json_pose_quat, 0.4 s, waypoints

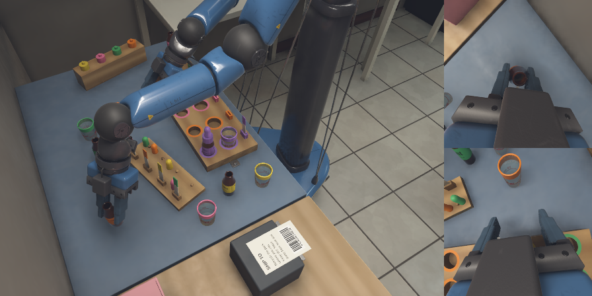R 477 46 56, 64 10 -76, 16 -99 0, 75. L 650 427 85, 29 30 -91, 72 -70 0, 32. Base. Camera 555 880 792, -22 -60 -77, -94 34 0
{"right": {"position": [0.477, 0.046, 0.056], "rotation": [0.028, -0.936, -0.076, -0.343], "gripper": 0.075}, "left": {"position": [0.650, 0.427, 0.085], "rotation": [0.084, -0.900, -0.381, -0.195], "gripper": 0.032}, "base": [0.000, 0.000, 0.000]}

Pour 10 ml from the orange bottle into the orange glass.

{"left": {"position": [0.638, 0.342, 0.105], "rotation": [0.067, -0.855, -0.502, -0.116], "gripper": 0.025}}
